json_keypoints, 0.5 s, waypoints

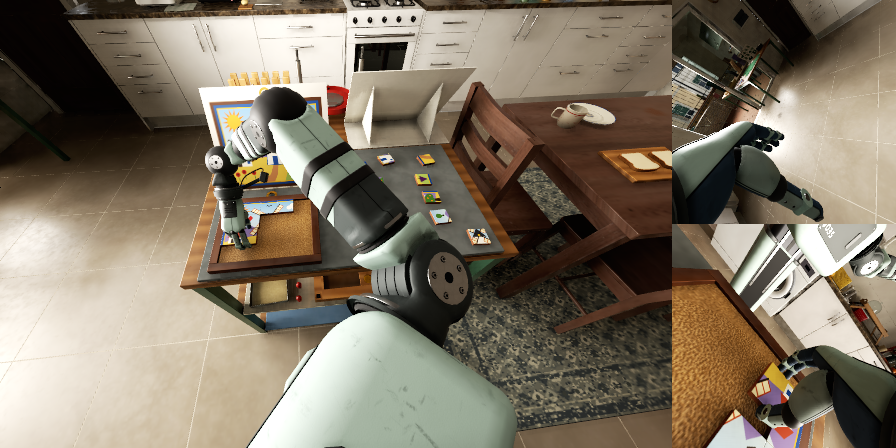R 484 -172 54, 0 0 -100, -68 73 0, 45, tips 13 9 105, 20 67 105, 6 67 105, -9 36 47. L 453 380 261, 0 0 -100, -99 -15 0, 81, tips 13 10 103, 18 -89 104, 3 -89 105, -11 -90 102. Base. Head -53 55. Camera 97 -57 576, 34 -46 -82, -80 -60 0
{"right": {"points": [484.2, -172.2, 173.8, 506.7, -195.8, 53.8, 462.2, -147.9, 53.9], "thumb": [13.5, 9.2, 104.6], "index": [20.3, 67.2, 105.1], "middle": [5.8, 67.1, 105.3], "ring": [-8.7, 35.8, 47.3]}, "left": {"points": [453.2, 379.0, 380.7, 403.5, 371.9, 260.7, 503.0, 387.1, 260.8], "thumb": [12.6, 10.3, 103.3], "index": [17.7, -89.0, 104.3], "middle": [3.4, -89.5, 105.3], "ring": [-10.5, -90.1, 102.1]}, "base": [0.0, 0.0, 0.000], "head": [-0.930, 0.960]}

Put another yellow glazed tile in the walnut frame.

{"right": {"points": [486.8, -170.0, 157.0, 502.8, -187.3, 36.6, 468.3, -149.1, 37.5], "thumb": [13.5, 10.7, 104.6], "index": [20.3, 66.8, 105.2], "middle": [5.7, 66.6, 105.3], "ring": [-8.6, 35.4, 48.1]}, "left": {"points": [453.0, 378.9, 380.8, 403.4, 371.8, 260.7, 502.9, 387.0, 260.9]}, "head": [-0.927, 0.960]}
